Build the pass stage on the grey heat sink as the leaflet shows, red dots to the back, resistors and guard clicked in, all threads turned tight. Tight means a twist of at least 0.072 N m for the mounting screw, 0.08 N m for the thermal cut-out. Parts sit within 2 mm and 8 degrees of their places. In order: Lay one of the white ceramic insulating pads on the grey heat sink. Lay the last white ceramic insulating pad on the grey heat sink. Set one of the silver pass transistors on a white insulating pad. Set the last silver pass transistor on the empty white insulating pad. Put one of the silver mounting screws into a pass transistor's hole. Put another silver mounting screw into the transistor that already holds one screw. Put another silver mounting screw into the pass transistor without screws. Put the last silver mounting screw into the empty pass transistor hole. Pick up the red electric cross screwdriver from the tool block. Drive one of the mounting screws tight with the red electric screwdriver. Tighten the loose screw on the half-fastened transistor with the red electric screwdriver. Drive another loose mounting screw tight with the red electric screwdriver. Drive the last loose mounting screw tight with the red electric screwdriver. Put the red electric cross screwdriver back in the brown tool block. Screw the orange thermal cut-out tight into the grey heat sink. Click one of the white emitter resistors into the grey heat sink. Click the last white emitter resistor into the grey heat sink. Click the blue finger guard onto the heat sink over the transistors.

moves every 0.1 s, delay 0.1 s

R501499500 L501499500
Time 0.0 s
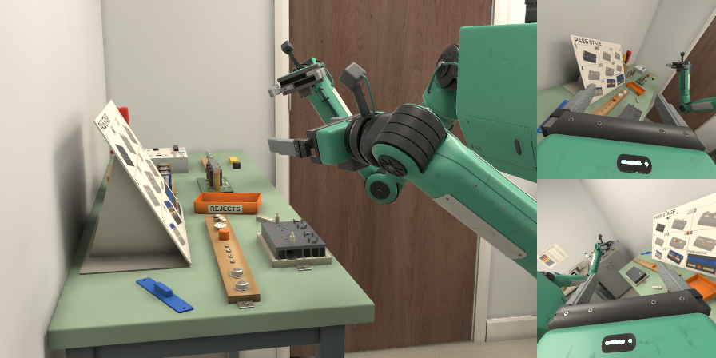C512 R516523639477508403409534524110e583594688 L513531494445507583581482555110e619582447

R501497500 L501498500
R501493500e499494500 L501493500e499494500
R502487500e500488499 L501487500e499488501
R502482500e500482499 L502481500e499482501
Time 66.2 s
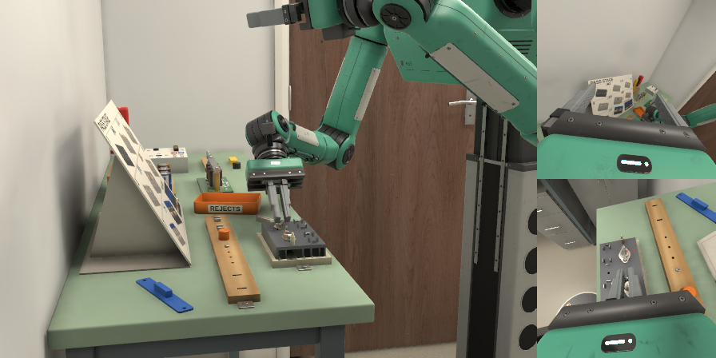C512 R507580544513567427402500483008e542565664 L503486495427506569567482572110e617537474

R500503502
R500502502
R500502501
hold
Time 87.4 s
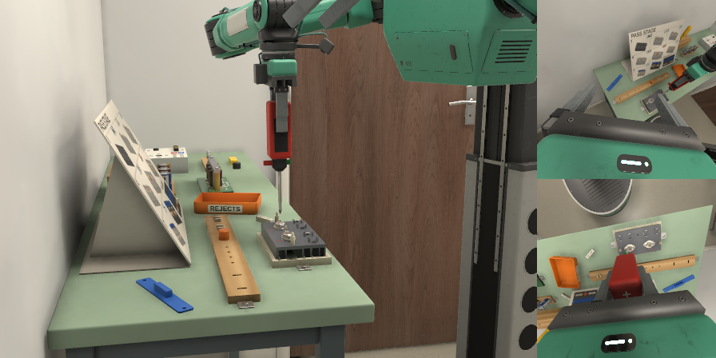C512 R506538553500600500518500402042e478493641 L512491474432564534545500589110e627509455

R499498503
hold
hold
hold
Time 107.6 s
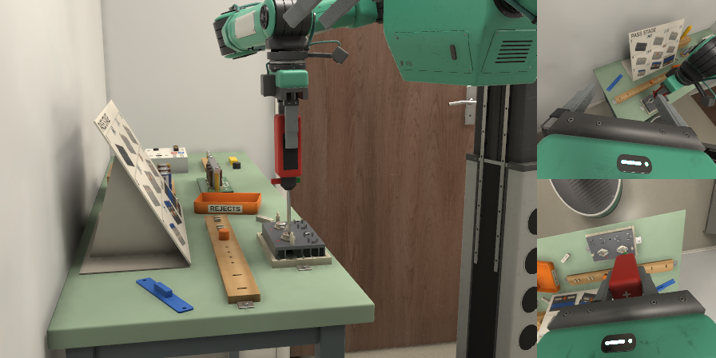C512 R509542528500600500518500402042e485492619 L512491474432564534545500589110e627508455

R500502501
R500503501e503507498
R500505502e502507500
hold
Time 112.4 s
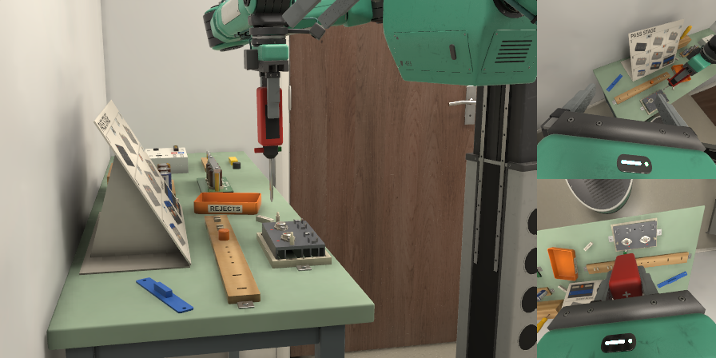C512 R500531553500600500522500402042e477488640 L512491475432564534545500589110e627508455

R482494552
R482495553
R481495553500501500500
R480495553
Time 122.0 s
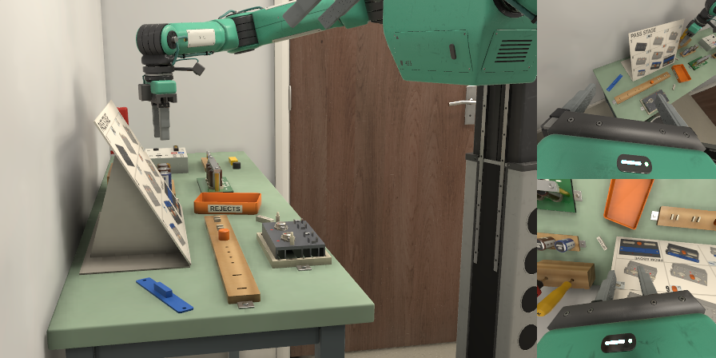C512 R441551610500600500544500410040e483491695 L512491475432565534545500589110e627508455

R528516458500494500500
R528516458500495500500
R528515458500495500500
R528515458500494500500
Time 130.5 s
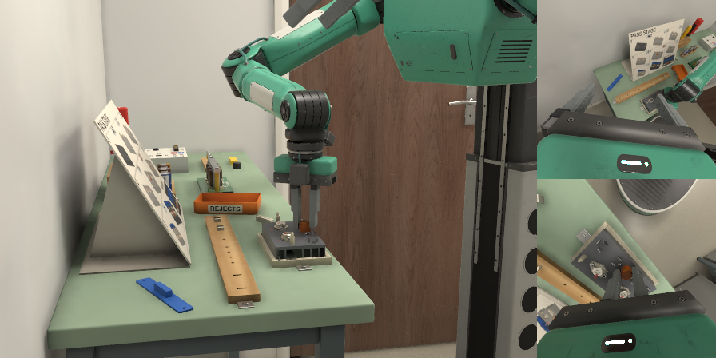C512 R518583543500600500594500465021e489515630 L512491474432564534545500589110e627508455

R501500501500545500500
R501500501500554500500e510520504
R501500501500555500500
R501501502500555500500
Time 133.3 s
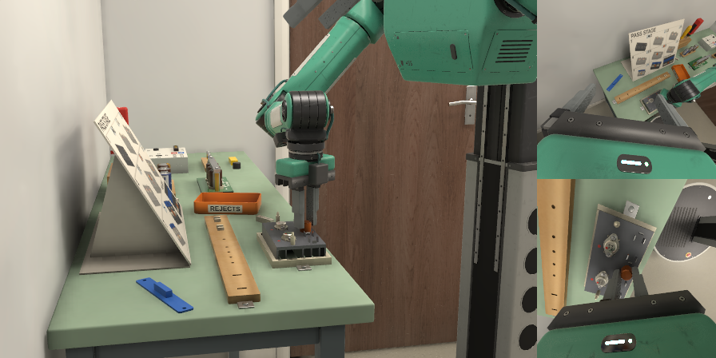C512 R517583543500600500578500563021e508542635 L513491474432564534545500589110e627508455

hold
R500499501500500500500
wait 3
R500499501500500500510
R500499501500500500509
hold
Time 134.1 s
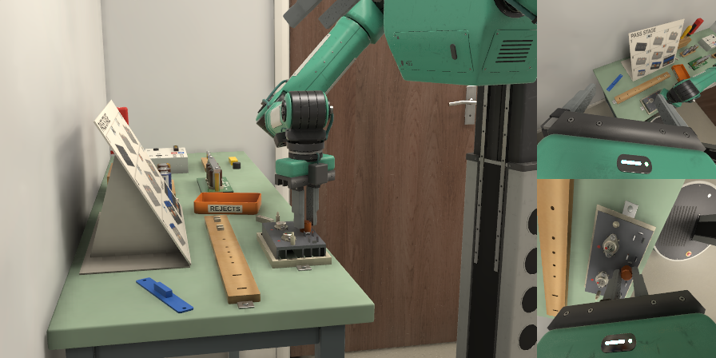C512 R517583543500600500578500563030e508542635 L513491474432564534545500589110e627508455

hold
R501499502500492500500
R502500502500473500500
R501500502500455500500
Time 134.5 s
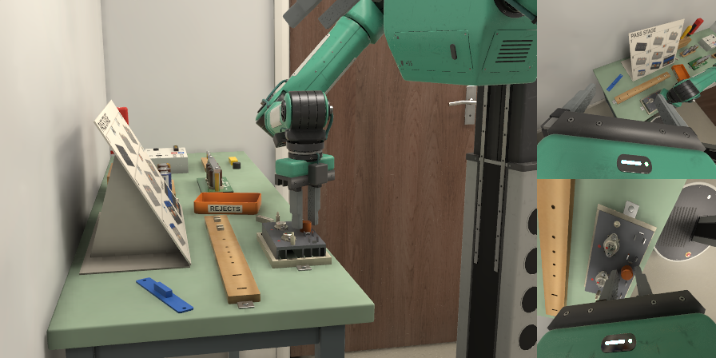C512 R517583543500600500575500566030e508541635 L513491474432564534545500589110e627508455

R500500501500448500500
R500499501500448500500
R500499501499448499500
R501499501499447499500
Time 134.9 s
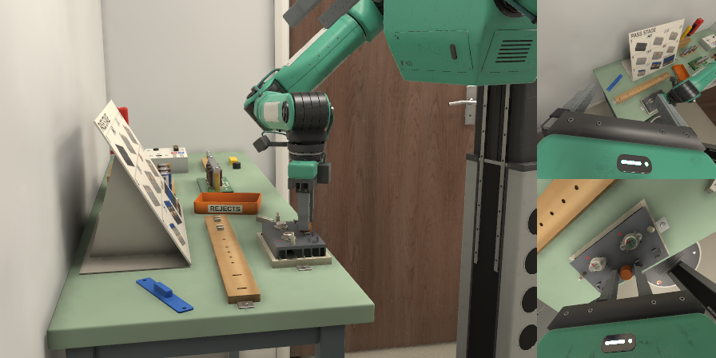C512 R518583543499600500514500599030e501534634 L512491474432564534545500589110e627508455

R501499501499447500500
R500498501500447500500
R500498501500448500500
R500499501500448500500
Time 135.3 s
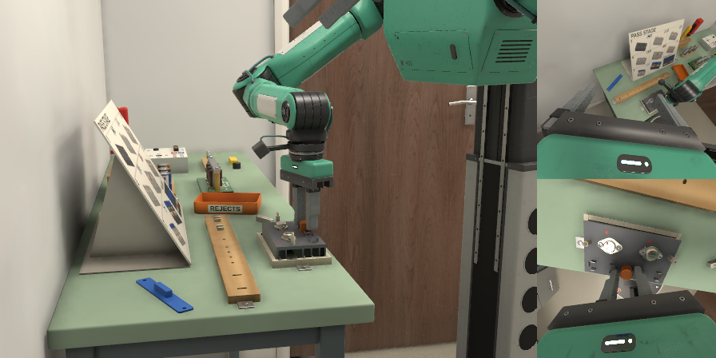C512 R518583543499600500440500580030e494525633 L513491474432564534545500589110e627508455

R500499501499447499500
R500498501499447499500
R500499502500447500500
R501499501500447500500
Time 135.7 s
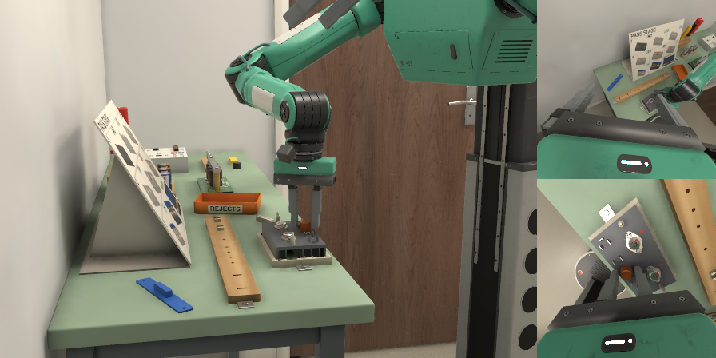C512 R518583543500600500401500515030e490517631 L512491474432564534545500589110e627508455

R501499501500447500500
R500499501499448500500
R500499501499448499500
R500498501500447500500
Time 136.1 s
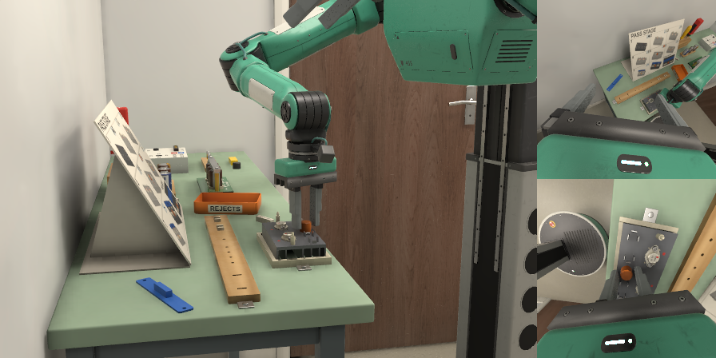C512 R518583543500600500425500434030e487509629 L513491474432564534545500589110e627508455

R501498501500447500500
R501499501500447500500
R500499501500447500500
R501499501500447500500
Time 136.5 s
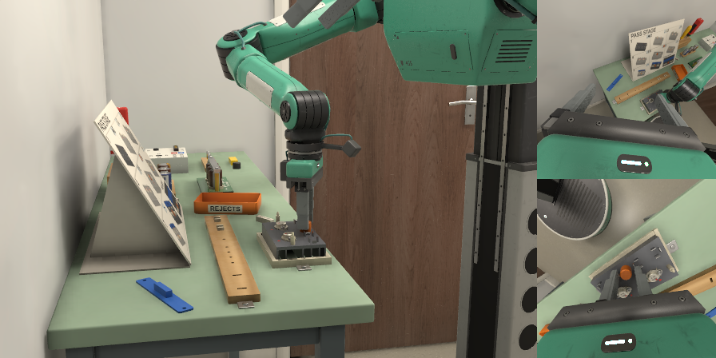C512 R518583543500600500493500400030e485502626 L513491474432564534545500589110e627508455

R500499502500447500500
R500499502500448500500
R500498501500448500500
R501499501500447500500
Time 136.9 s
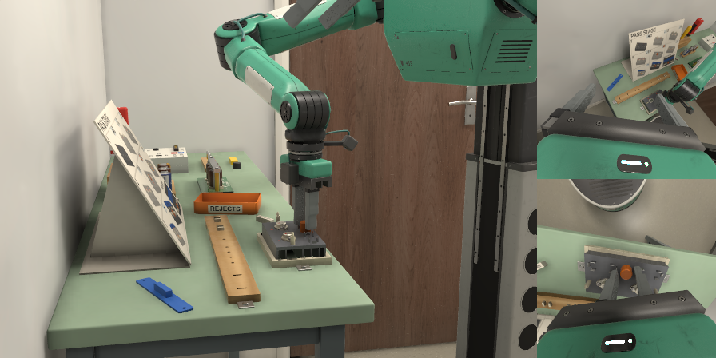C512 R518583543500600501565501424030e484497624 L512491474432564534545500589110e627508455

R501499501500447500500
R501499501500455500500
R500498501500475500500
hold
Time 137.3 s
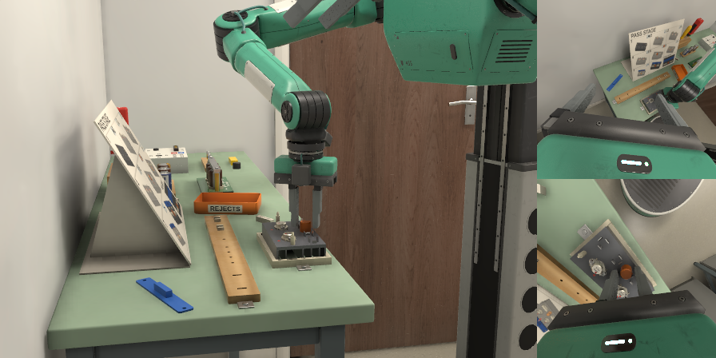C512 R518583543500600501598501478030e484494622 L513491474432564534545500589110e627508455

hold
R501500501500501500487
hold
hold
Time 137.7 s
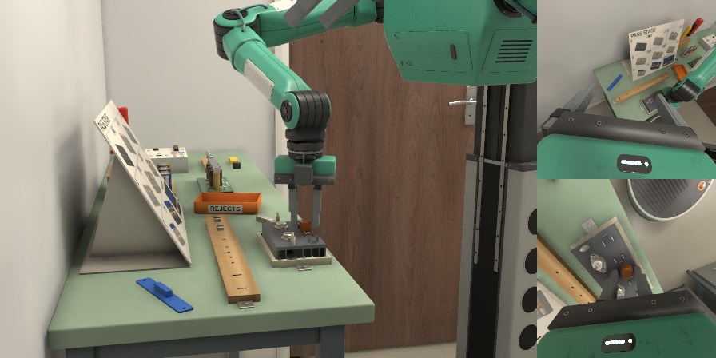C512 R518583543500600501599501485027e484493622 L512491474432564534545500589110e627508455

R500499502
R500499502499501500500
R500499502500518500500
R500499502500540500500
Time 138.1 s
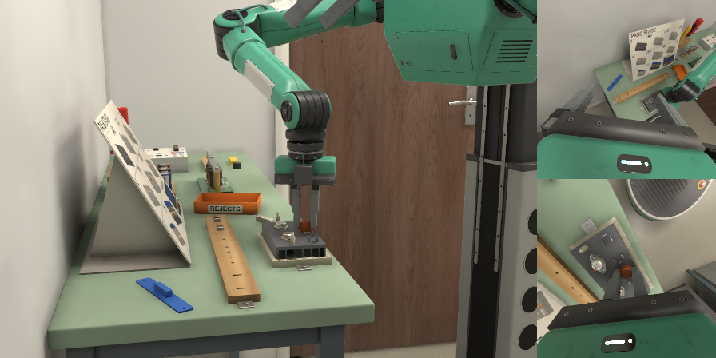C512 R518583543500600500598500481021e484493622 L513491474432564534545500589110e627508455

R501499502500553500500
R501499502500556500500
R501499501500556500500
R501499501500556500500
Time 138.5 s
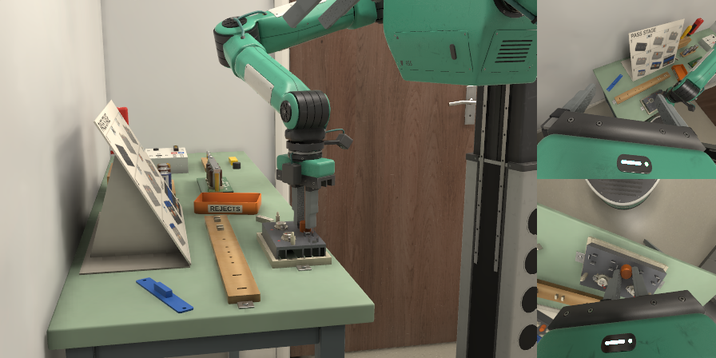C512 R517583543500600501558501419020e484497624 L512491474432565534545500589110e627508455

R502500501500556500500
R502500501500556500500
R502500501499556500500
R502500501499556499500
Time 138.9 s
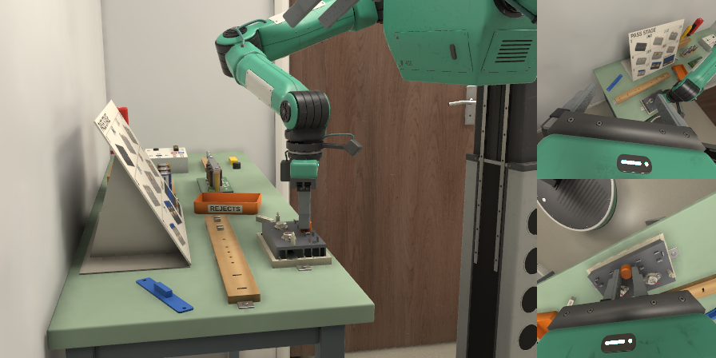C512 R517583543500600500469500405021e485504627 L512491474432564534545500589110e627508455

R502500500500556499500e506520507
R501500500500556500500
R501500501500556500500
R501500501499556500500
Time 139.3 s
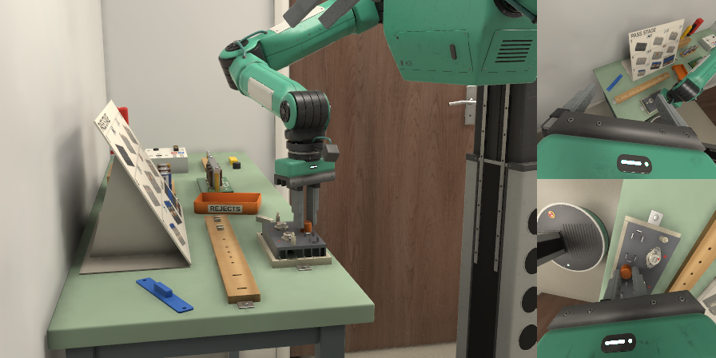C512 R518583543500600500414500449021e487510629 L513491474432564534545500589110e627508455

R501500501500556500500
R500500500500555500500
R500501501500556500500
R500501501500556501500
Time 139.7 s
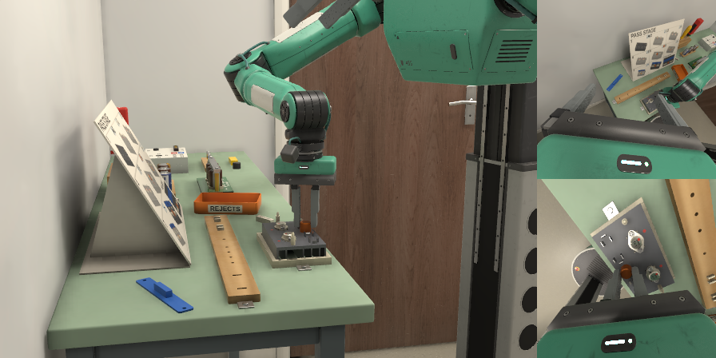C512 R518583543501600500407501538020e491519632 L513491474432564534545500589110e627508455

R500501501500556501500
R500501501500556500500
R500501501500556500500e515523503
R500501502500556500500
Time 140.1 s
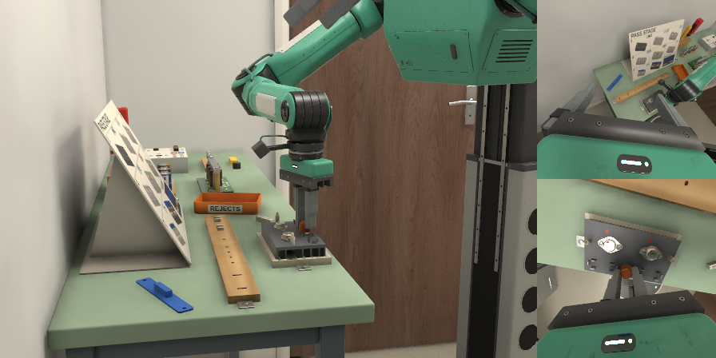C512 R518583543500600500456500590020e494525633 L513491474432564534545500589110e627508455

R501501502501556500500
R501501502501556500500
R501502502501556500500
R501502502501555500500
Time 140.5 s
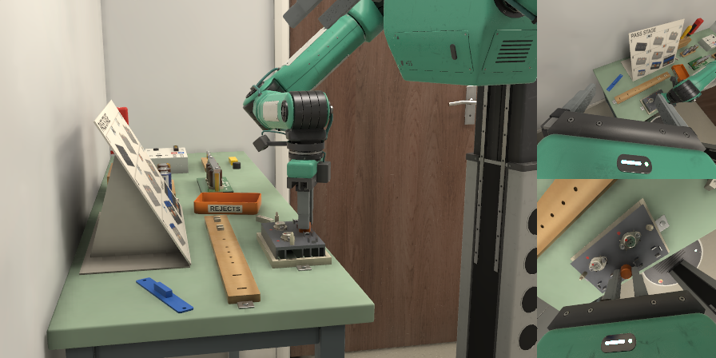C512 R517583542500600500536500593020e501534634 L512491474432564534545500589110e627508455

R501502503501538500500
R501502503500516500500
hold
hold
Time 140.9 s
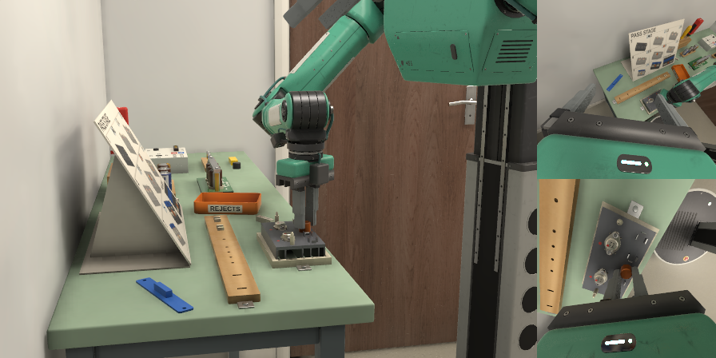C512 R517583542499600500573501569020e506540635 L513491474432564534545500589110e627508455

R500499502500500500500
hold
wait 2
R500499502500500500500
hold
